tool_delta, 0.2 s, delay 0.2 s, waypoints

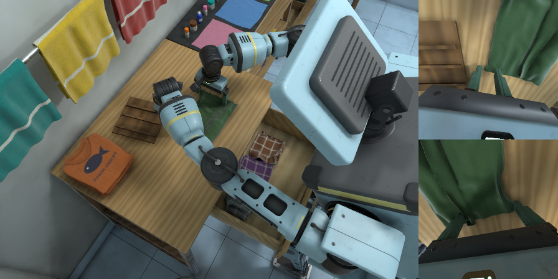R -7 996 738, 0 100 1, -86 -1 51, 108. L -141 972 588, 1 100 1, 86 0 -51, 28. Base. Camera 1811, -1 88 48, 100 2 0

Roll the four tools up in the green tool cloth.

R500501501499500500499 L500500500500500500500 B500500500
